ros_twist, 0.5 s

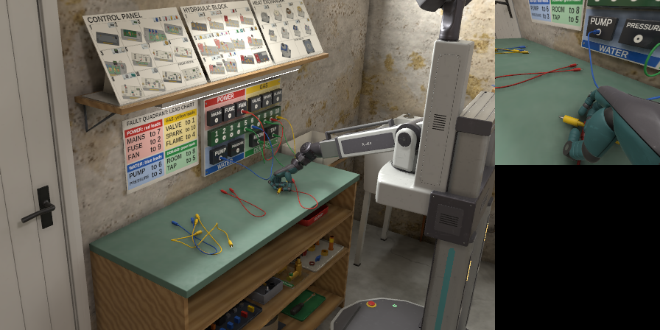R 625 8 4, -15 48 -86, 97 25 -3, 12, tips 17 26 104, 18 69 105, 6 36 87, -9 31 78, -18 32 70. Base. Camera -425 2015 1027, 48 -79 -37, -85 -53 2

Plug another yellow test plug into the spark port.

twist: {linear: {x: -0.001, y: 0.008, z: -0.025}, angular: {x: 0.00, y: 0.00, z: 0.00}}
gripper: {position: 0.003}
thumb: {thumb_x: 0.000, thumb_y: 0.010, thumb_z: 0.000}
index: {index_x: 0.003, index_y: -0.014, index_z: -0.002}
middle: {middle_x: 0.000, middle_y: 0.000, middle_z: 0.000}
ring: {ring_x: 0.000, ring_y: 0.000, ring_z: 0.000}
little: {little_x: 0.000, little_y: 0.000, little_z: 0.000}
cmd_vel: {linear: {x: 0.000, y: 0.000}, angular: {z: 0.000}}
